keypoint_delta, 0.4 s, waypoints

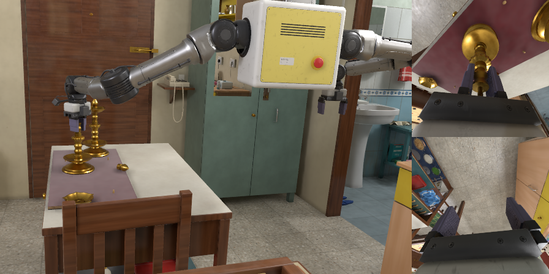R 575 271 1755, 0 100 0, 97 0 25, 94. L -490 372 1568, 0 100 0, 49 0 87, 25. Base. Camera 560, 1 23 97, 100 -6 0

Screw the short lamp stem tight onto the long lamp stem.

R500500500 L499500498501500489499500513 B500500500
